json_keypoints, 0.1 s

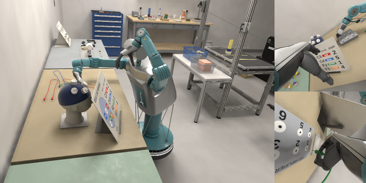R 728 -6 95, 69 28 -67, -41 91 -3, 2, tips 18 34 107, 19 56 108, 6 45 63. L 428 194 326, 0 0 -100, -100 0 0, 96, tips 15 12 123, 21 -106 124, 4 -106 125. Base. Camera 1028 1350 793, -47 -76 -45, -87 49 8
{"right": {"points": [645.9, -39.6, 175.1, 732.8, -15.8, 95.1, 723.8, 4.5, 94.4], "thumb": [18.1, 33.7, 106.6], "index": [18.5, 56.5, 107.7], "middle": [6.5, 45.3, 63.1]}, "left": {"points": [428.5, 194.2, 446.5, 370.4, 194.2, 326.5, 486.4, 194.2, 326.5], "thumb": [15.2, 12.0, 123.1], "index": [21.2, -105.7, 124.2], "middle": [4.1, -106.2, 125.3]}, "base": [0.0, 0.0, 0.000]}

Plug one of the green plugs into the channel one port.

{"right": {"points": [642.1, -38.4, 162.7, 730.6, -15.0, 84.5, 722.5, 3.3, 83.4], "thumb": [18.5, 36.6, 105.5], "index": [19.0, 52.3, 105.1], "middle": [6.5, 45.4, 63.2]}, "left": {"points": [428.5, 194.2, 446.4, 370.4, 194.2, 326.5, 486.4, 194.2, 326.3]}, "base": [-0.1, -0.1, 0.000]}
